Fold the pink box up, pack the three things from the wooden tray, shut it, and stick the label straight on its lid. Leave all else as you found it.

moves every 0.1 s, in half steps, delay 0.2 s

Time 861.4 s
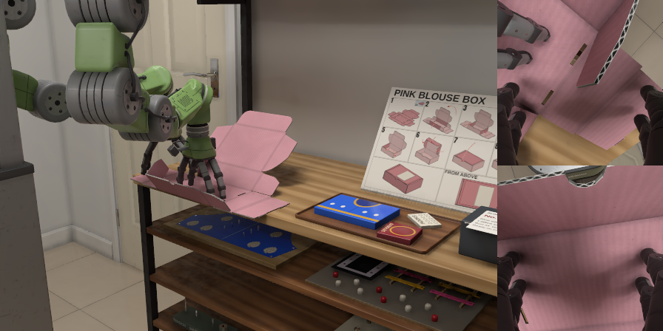C516 R471619602501600501435500576126t518426646i518575646m482574646r482427647e451556527 L449614632507599508401505513126t519575647i518426646m482427647r482574646e387554579

Rm500496502 L432478521
Rt499506503 L424484533
L428492548
L438496559
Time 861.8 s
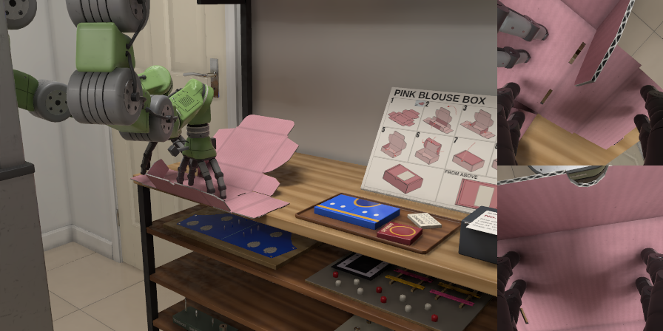C516 R471619602501600501435500576126t519426646i518575646m482574647r482427647e451556527 L441612635507599508401506514126t519575647i518426646m482426646r482574646e382554576

Ri500495502 L434500561494506498500
L422502558486516493500
L413502557480524486500m500501500
L412502554476526486500
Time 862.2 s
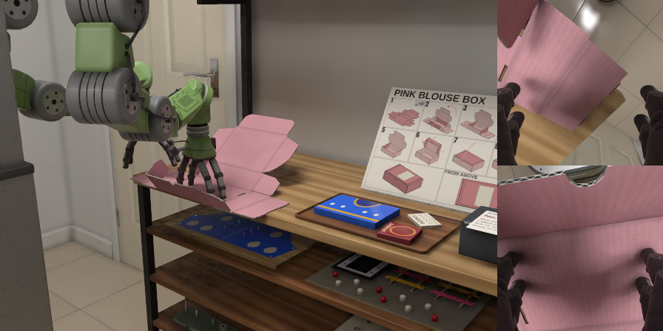C516 R471619602501600501435500576126t518426647i518574647m482574647r482426647e451556527 L427611646509599504402508517126t519575647i518426647m482425646r482574646e380553581

Rr500504501 L417504547475524483500
L425512536475522483500
Rt500506502 L437522515477520480500
L447532493477516477500
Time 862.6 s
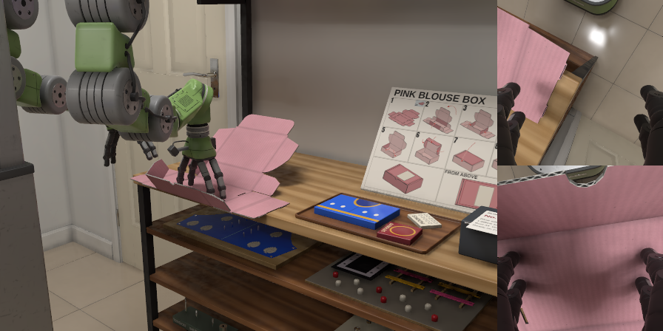C516 R471619602501600501435500576126t518426647i518574647m482574647r482426647e451556527 L409611656521597484408525531126t519575647i518426647m482427646r482574646e377551593

Rr500503502 L453538480476514474500
L455540477476512474500
Rm500497501 L462550471478512473500
Ri500495502 L471564461478508473500
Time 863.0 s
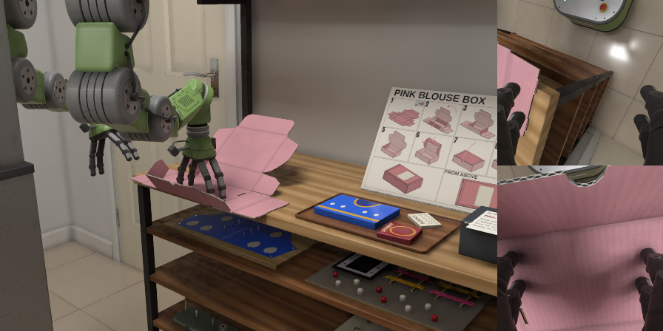C516 R471619602501600501435500576126t518426646i518574647m482574647r482426647e451556527 L398618654535587465419546535126t519575647i518426647m482427646r482574646e371551601

L483554464483504479500
L495528482
hold
L503500499502500501500
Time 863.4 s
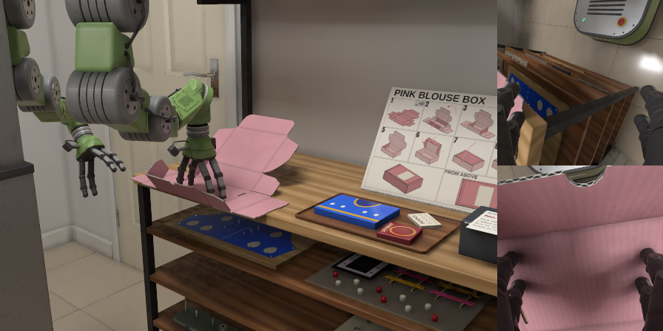C516 R471619602501600501435500576126t519426646i518574647m482573647r482426647e451556527 L392628647547574452430565531126t519575647i518426647m482427646r482574646e368554605

Rr500504501
L502500501
Rt499506503 L513518495498500496500
L528544483498500489500
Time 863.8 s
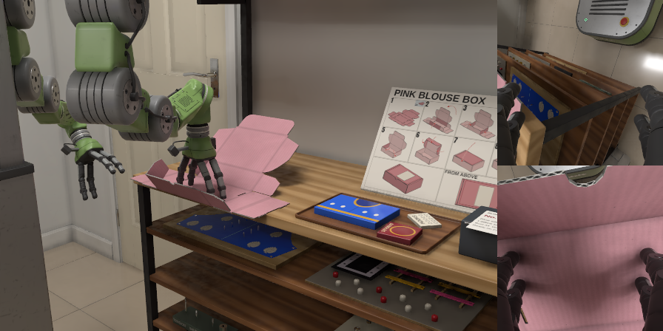C516 R471619602501600501435500576126t519426646i518574647m482574647r482426647e451556527 L392628646547574452430564532126t519575647i518426647m482427646r482574646e368554605

L541552472497500483500
Re499508494 L548540465496500485500e510532482
L553524458493500488500
Rm500498501 L553514454493500493500
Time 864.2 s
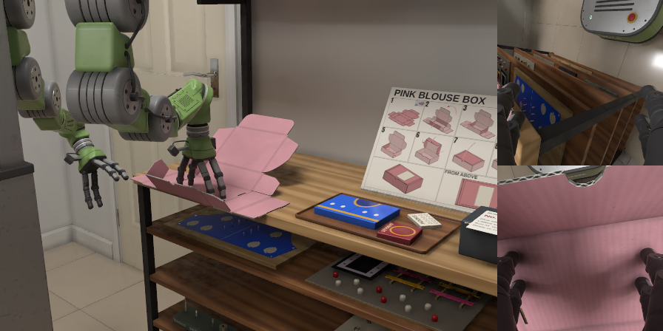C516 R471619602501600501435500576126t518426647i518574647m482573647r482426646e451555527 L398636642553569451436571531126t519575647i518426647m482427646r482574646e369559604

L553508454495500494500m500499500
Rt500506502 L554506452495500494500
L539488464496500499500
L520462482497498505500
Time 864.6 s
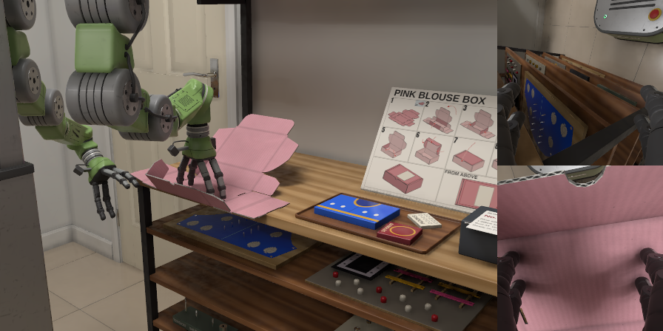C516 R471619602501600501435500576126t518426647i518574647m482574647r482426646e452555527 L409638633557564448441576528126t519575647i518426647m482426647r482574646e372562597

Rt499505502m500499501 L506446495499498512500
L505444496499500516500
Rt499505501m500499500 L509442497498502521500
L512442496500502522500m500497499
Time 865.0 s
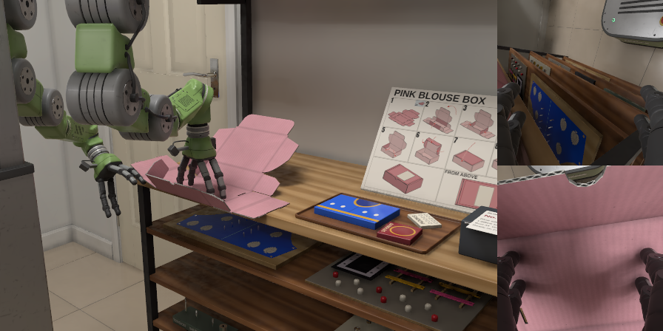C516 R471619602501600501435500576126t518426647i518574647m482574647r482426646e452555527 L413631629554566447436572526126t519575647i518426647m482428647r482574646e373558591

L517444497503504524500m500495498
Rt500505502r500503502 L521446497506506523500
L525446503507510522500m500493497
L528448505511512520500m500493497
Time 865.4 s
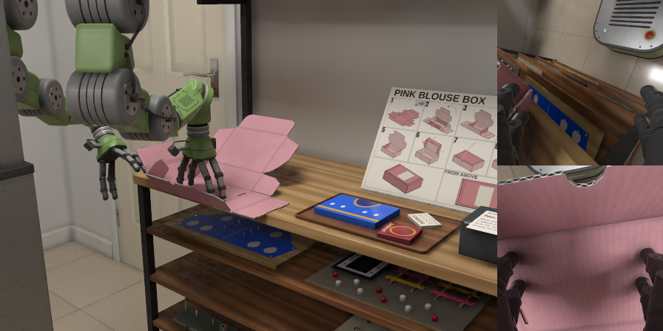C516 R471619602501600501435500576126t518426646i518574647m482574646r482426646e452555527 L415619628541575448426560529126t519575647i518426647m482430648r482574646e375551588

L533452508513516516500m500492497
L538456509514518512500
Rr500504501 L543462505515516510500m500493497
L548470494514514512500m500495498
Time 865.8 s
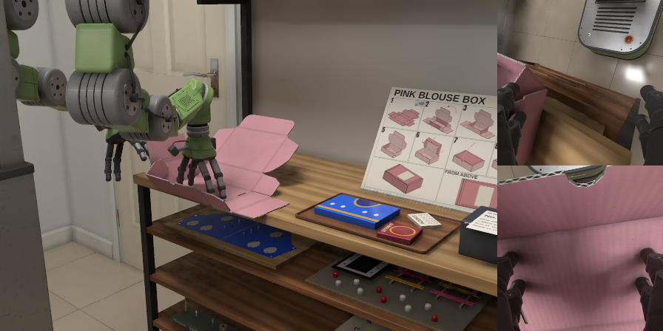C516 R471619602501600501435500576126t519425646i518574647m482574646r482426647e452555527 L420609629525584452421547540126t519574647i518426647m482426647r482574646e379545588

L551480482514510512500
Rt499506502 L551490475515506510500
L524496493512502503500m500498499
L485498529505500496500
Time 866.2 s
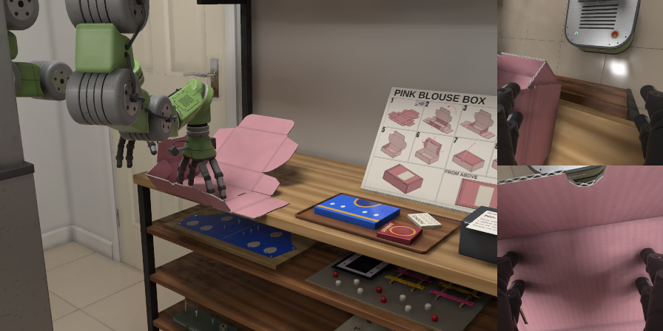C516 R471619602501600501435500576126t519425646i518574647m482574646r482426646e452555527 L429603627514590460422535552126t519575647i518426647m482424646r482574646e383543585

Rm500499501 L458500558
L453502569501498498500m500500499
L454504570504498501500m500501500
L455508569507496505500m500502501
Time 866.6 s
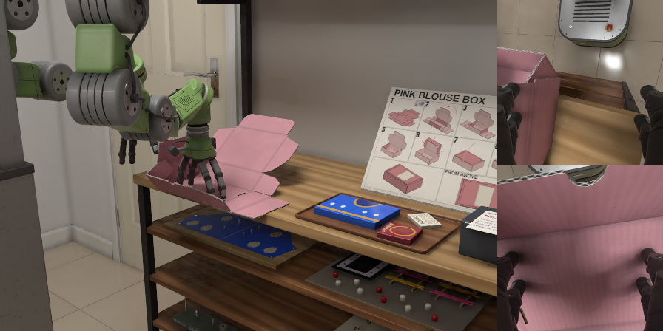C516 R471619602501600501435500576126t518426646i518575646m482574646r482426647e452555527 L425602634515592463423534553126t519575647i518426647m482423645r482574646e382543589

R501510496497500501500t500506503 L459514567510496510500m500502501
R502480497496502502500i500494502 L459520567514494512500m500502501
R504448501498504503500 L469492556510492510500
R504424505499506502500t500499500i500499501r500499500 L480442537503490502500e499480523
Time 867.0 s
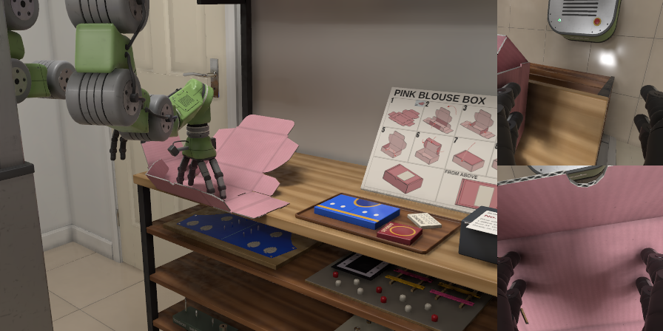C516 R471619602500600499435501576126t518428648i518574647m482575647r482427647e452554528 L416605648512594468420528553126t519575647i518426647m482425646r482574646e382544597

R502420504497506501500t500496498i500503499m500500499r500497499e503474509 L507416500503492502500e505468503
R502420501497504501500t500495498i500504499e504492512 L539426464508492510500e514472476
R519440479495498504500 L566452439513496516500e523492455
R542464446494490505500i500502499m500501500 L580470433518502520500e527506453
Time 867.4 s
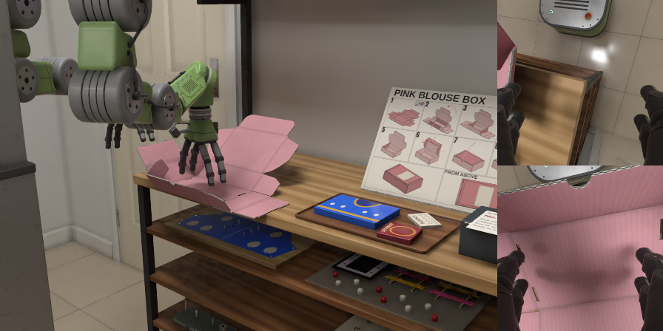C516 R472604603499600498438501579126t518428648i518571648m482573647r482427647e453550530 L415594654511595472416524549126t519575647i518426647m482426646r482574646e383539597

R556484422491484506500 L585482432522506520500e530516455
R559488414489482505500 L585490429525506520500e532518461
R559488414489480505500 L585492429525506520500e535512466
R557486413489480505500 L583492431524506519500
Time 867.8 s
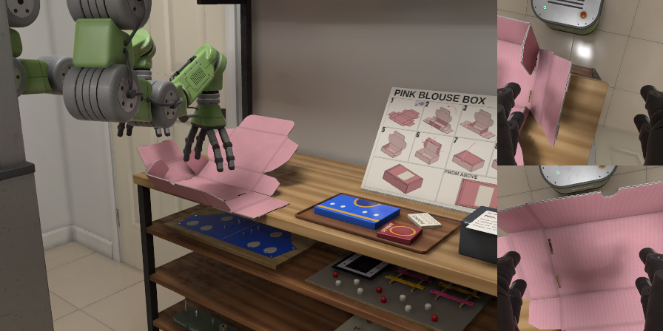C516 R480597592496600493432502574126t518426647i518574647m482574646r482426647e455548524 L431588641497599487415504552126t519575647i518426647m482426646r482574646e388542587

R552492414491478506500 L585500437520508514500
R541498419494476505500 L586514442514510505500
R528508424497472508500 L585526449507512497500
R511518430499468512500 L585532454501512491500
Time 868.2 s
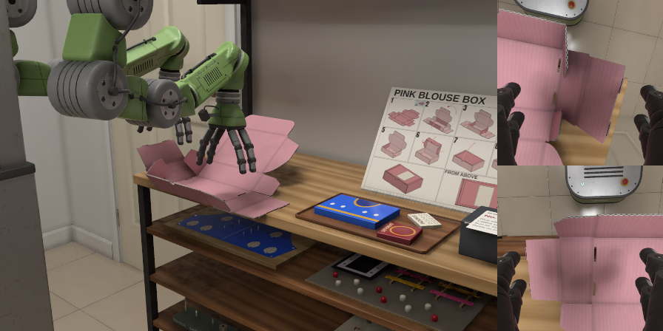C516 R491595574493599487422503562126t518426647i518574647m482574647r482426647e455546517 L448588627484599504418485555126t519575647i518426647m482426646r482574646e397542582

R502526433501466513500 L583540460495512482500
R499528434502466511500 L583546464488510475500
R498536443503464509500 L560562476489508478500
R499550456507464505500e479538471 L530582489e502526501
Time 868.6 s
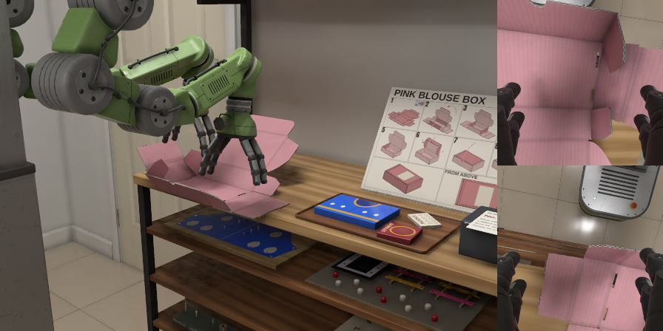C516 R494599560489598486410496543126t518426647i518574647m482574647r482426647e452550509 L467595618492600505422491562126t519575647i518426647m482426646r482574646e404547581

R503562478511468498500 L505594496497502493500
R509566501513474492500e489534488 L497590501e491548499
R511550512511482491500 L496576502
R505524506506490495500 L496562502
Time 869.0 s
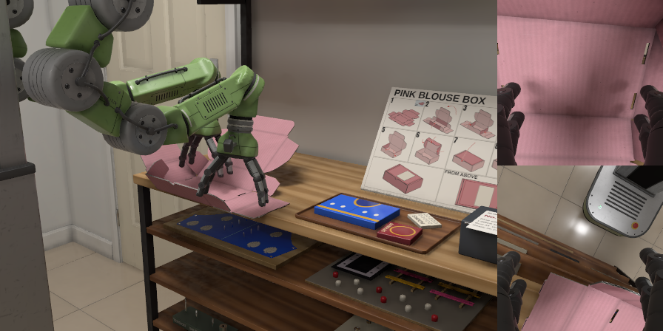C516 R495610552490599489402492520126t518426647i518574647m482574647r482426647e448559503 L473612615499600500423499564126t519575647i518426647m482426646r482574646e404554581

L497538501
Lt499498500
Lr500499501
Lt499497501m500501501
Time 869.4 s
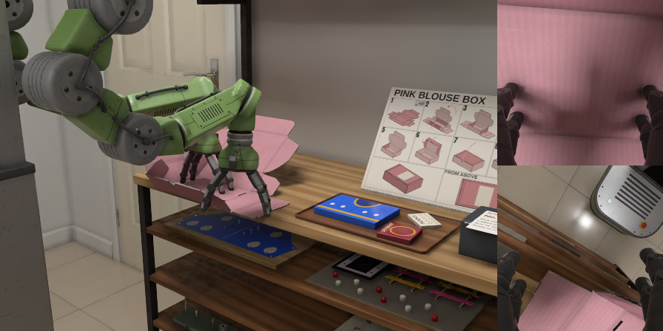C516 R496614553494600493401495513126t518426647i518574647m482574647r482426647e448560503 L474620616501600501423500564126t519576646i518425646m482425646r482575646e405557581

Lt499496501i500502501
hold
Lr500498501
R502502504 Lt498495502
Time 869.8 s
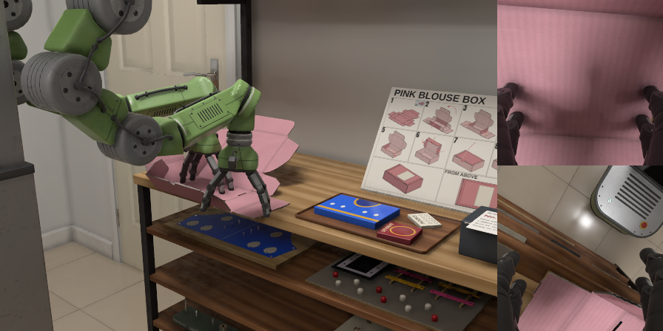C516 R496615553494600493401495513126t518426647i518574647m482574647r482426647e448560503 L473620616501600501423500564126t519576645i518425646m482425647r482575646e404557581

Lm500502500
Lt498494503
R501500503 Li500503502r500497502
Lm500502501
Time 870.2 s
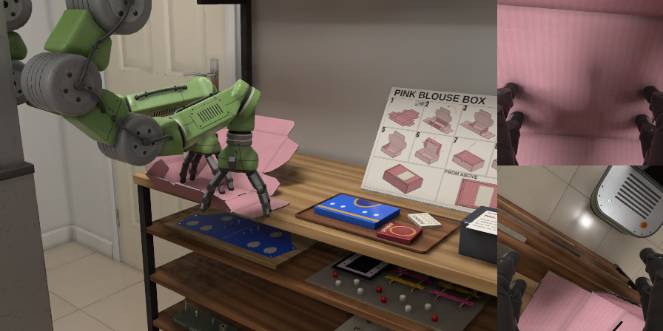C516 R496615554494600493401495513126t518426647i518574647m482574647r482426647e448560503 L473620616501600501423500564126t519576645i518425646m482425646r482575646e404557581

R504502505 Lt498494503
R520506521 Lt499493502
R535508534 Lt499493502i500504501m500503501
R542508541
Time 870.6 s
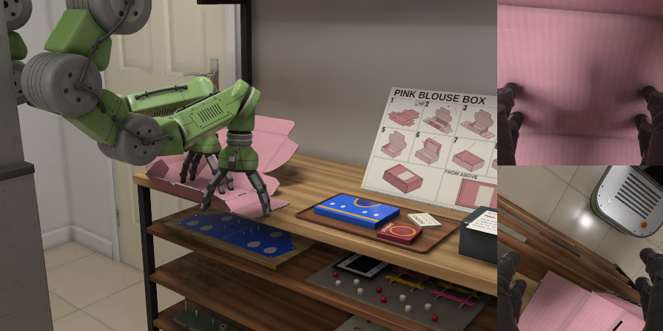C516 R496615554494600493401495513126t518426647i518574647m482574647r482426647e449560504 L473619616501600501423500564126t518575646i518425647m482425646r482574647e405557581

R539506542
R529496546 Lt499493503m500503502r500497501
R518488551m500498501 Li500505502
R509486557
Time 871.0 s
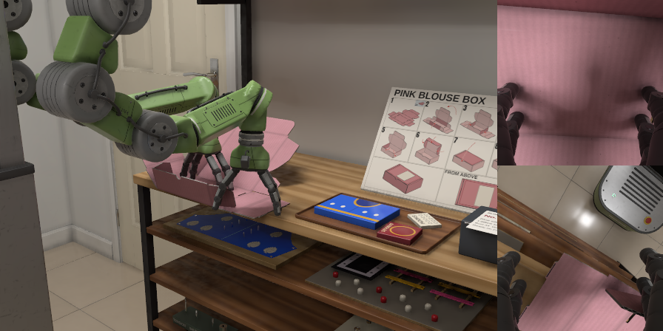C516 R504616562493599492401494513126t518426647i518574647m482575646r482426647e457560513 L473620616501600501423500564126t518575646i518425646m482425646r482575647e404557581

R504488558 Lt499492503
R499490558
R495494557 Li500506503
R484496555 Lm500504502r500496501
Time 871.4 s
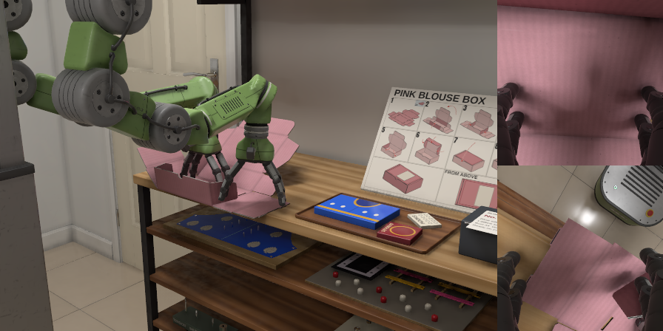C516 R506613573494599492401495513126t518426647i518574647m482573647r482426647e462557520 L473619616501600501423500564126t518575646i518425646m482425647r482574647e404557581

R474498548m500502499
R462504537 Lt499491503m500504501r500496500
R456512526
R453518512m500502499 Li500507502m500505501
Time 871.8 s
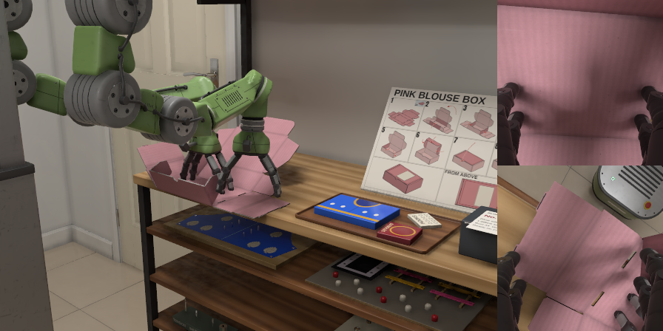C516 R502612584494599492401495513126t518426647i518574647m482572647r482426647e462555526 L473619616501600501423500564126t518575646i518425646m482425647r482574646e404557581

R466516501 Lr500497501
R516498491
R561480481i500502499 L494526498t499490503r500498502
R575478469501504498500 L496514499
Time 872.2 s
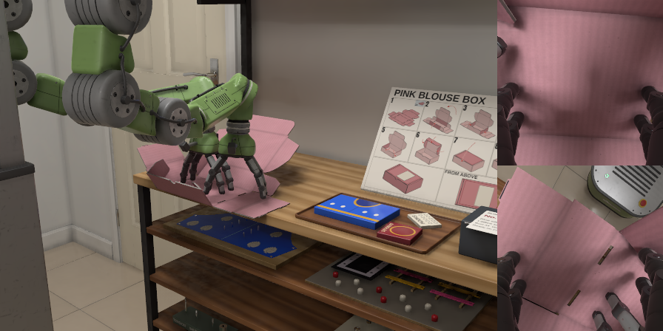C516 R494615585494600492401495513126t518426647i518573647m482574646r482426647e460556524 L473620616500600501423500564126t518575646i518425646m482425646r482573646e405557581

R562484460501510496500 L496500499i500508503
R539488464500522493500 L496486499m500505502
R523486474500530490500 L489476495
R514486480499534487500e493510488 L465482466t501500500i500501501m500499500r500501500e492494497
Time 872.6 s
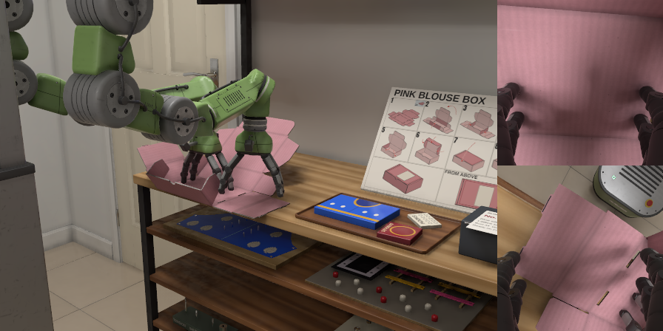C516 R508611579495600493402496518126t518426647i518574646m482574646r482426647e463555522 L474619616500600500423500564125t518569648i518428647m482427647r482573647e404556581

R511486481499534487500 L445498443t501507498i500496499m500497499r500502499
R511486481499534487500 L456530455t501508498i500495498m500497499
R512486482499534487500 L481546482i500496498
R516488484499534487500 L498536499t500502499
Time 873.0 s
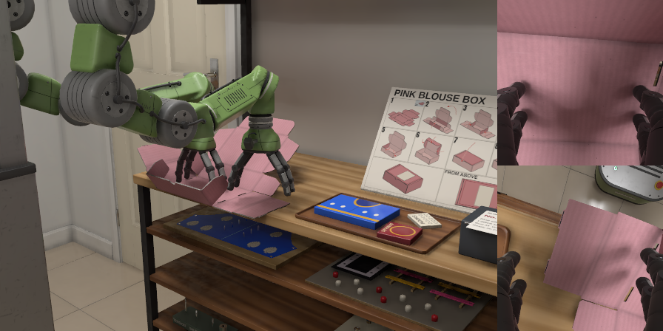C516 R512609575501600494409504541126t518426647i518574646m482574646r482426647e461556520 L466617609500600500423500564125t518570648i518430648m482428647r482573647e395558576

R518490488500534490500 Li500498499
R521494497501534491500 Li500498500m500499500
R523496506503534492500 Lm500498500
R525496520506534492500
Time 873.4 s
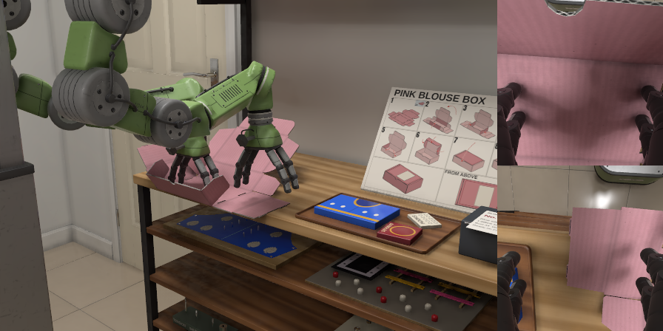C516 R515606571508599493423511563126t518426647i518574646m482574646r482426647e461555519 L466619608501600500423500564126t519575646i518427646m482427647r482575646e396558576

R527498528507534493500
R528498534509536494500 Lm500499499r500498501
R528500534509536494500 Lt499499501
R527500535509534494500
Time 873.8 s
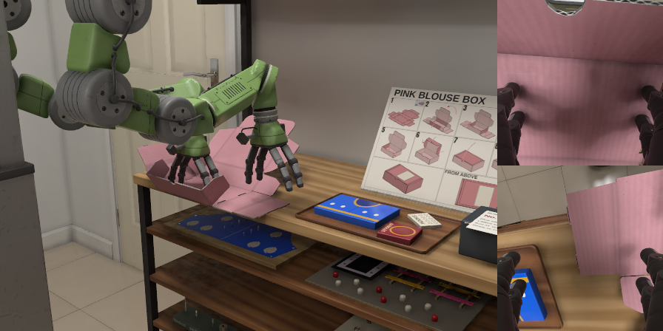C516 R520605575511599494442511580126t518426647i518574646m482574646r482426647e464554522 L466619608501600500423500564126t519575646i518426647m482426647r482575646e396558576

R528500534509534494500
R528498534509534494500
R530502535508532496500 Lt498498501
R539510546507524497500 Lr500497502
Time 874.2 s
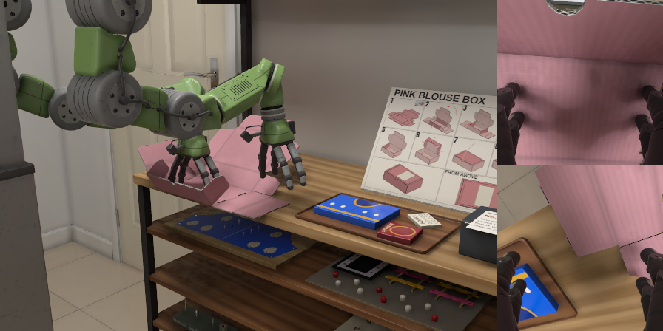C516 R526605582514599497464508593126t518426647i518574646m482574646r482426647e468552527 L466619608500600500423500564126t519575646i518426647m482426646r482575646e396558576

R541526550505514496500
R521554536
R497570515 Lr500497501
R481540496
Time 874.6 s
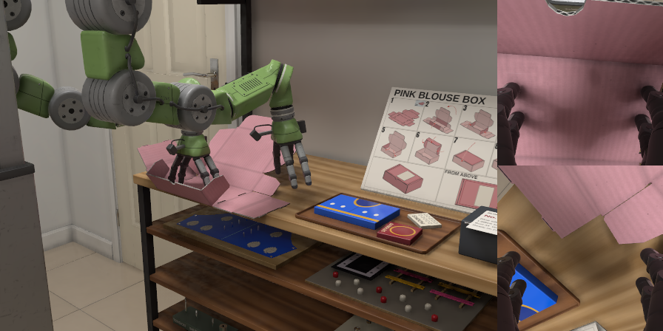C516 R533608591516599499479505598126t518426647i518575646m482574646r482426647e474551534 L466619608500600500423500564126t519575647i518426647m482426646r482575647e396558576

R472496488
R467474487500500500500
R466476489i500499501
R464480492 Lt498497501m500500501
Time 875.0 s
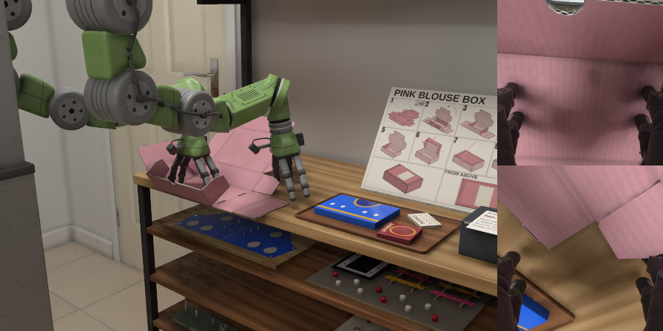C516 R529613590517599500479504598126t518426647i518575646m482574646r482426647e470554531 L466619608500600500423500564126t519575647i518425647m482426646r482575647e396558576

R459484496 Lr500496501
R451492491
R445500484i500499500 Li500501500
R436506483
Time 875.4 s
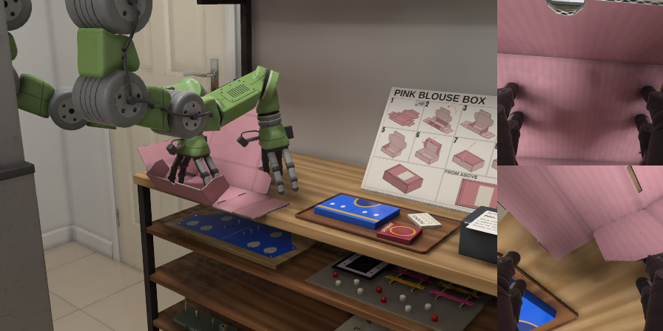C516 R521609588517599499480504598126t518426647i518574647m482574647r482426647e465554527 L466619608500600500423500564126t518574646i518425646m482425647r482574646e396558576

R431510484
R431506487m500505498
R433504495 Lt499494502m500500499
R447508517i500502499m500501500 Lr500495502
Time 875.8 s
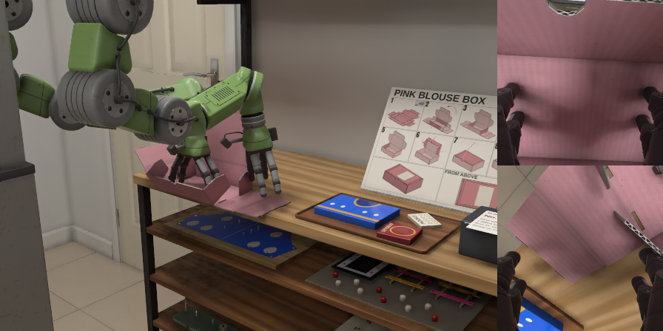C516 R509610583516599500481503598126t518426647i518572647m482572647r482426647e457556519 L467620608501600501422501563126t518576646i518426646m482426647r482575646e396558576

R461514539 Lt500494502r500495502
R476520549 Li500502501
R490522536 L493528495t500494502m500502501r500495502
R507500493 L493528495499502502500i500503501
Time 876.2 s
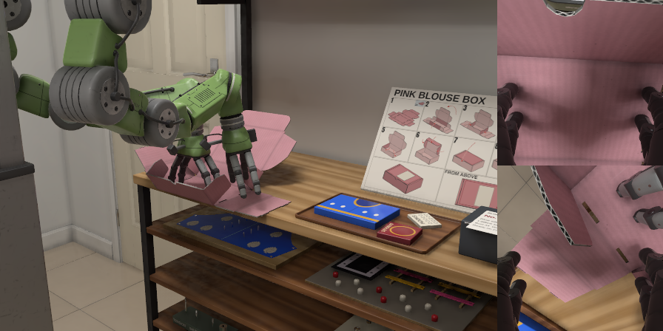C516 R499611588517599499479505598126t518426647i518574647m482573647r482426647e455556521 L466620609500600501422500563126t518575646i518424646m482425646r482574646e396558576

R515478457m500502499
R513480460 Lt500493502i500504502
Lt500493503m500503502
R503500499
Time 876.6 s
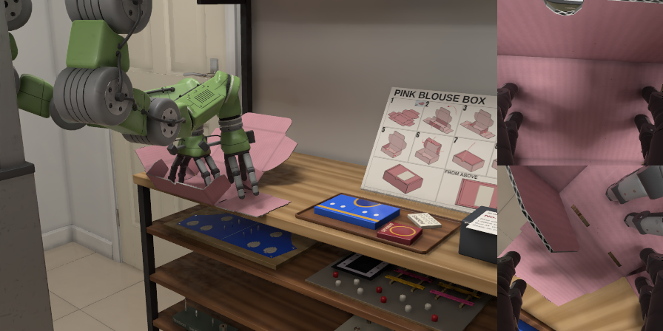C516 R500610585517599499479504598126t518426647i518574646m482574647r482426647e454556518 L466620609500600501422500563126t518575646i518424645m482424646r482574646e396558576

Rm500500499 Li500505503m500504502r500495503
Rm500500499 Lt500492503
Rm500501500
R501502498m500501500 Lt500492503i500505502
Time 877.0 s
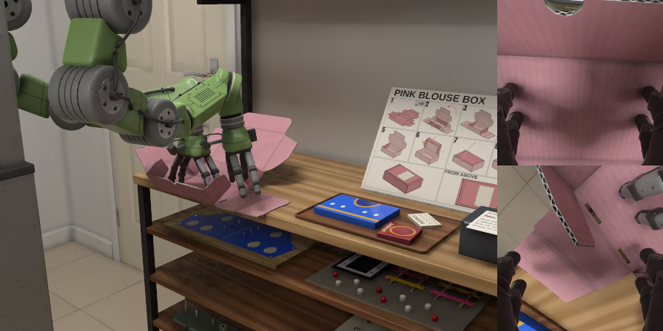C516 R500610585516599499479504598126t518426647i518574646m482573646r482426647e454555518 L466620609501600501423500563126t518575646i518425646m482425646r482574647e396558576

Lm500504501r500494502
Li500506502
Lt500491503
hold
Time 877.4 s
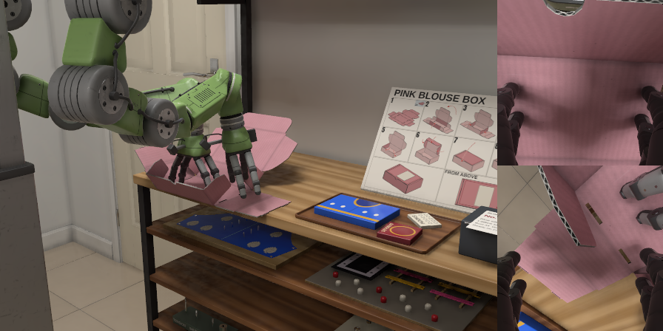C516 R500610584517599499479505598126t518426647i518574646m482574647r482426647e454556518 L466619609501600501423500563126t518575646i518425646m482425646r482574647e396558576

Lm500504502r500494502
R514498483
R533496455 Li500507502m500505502
R552496438 Li500507503
R563496439 Lt500490504i500508503
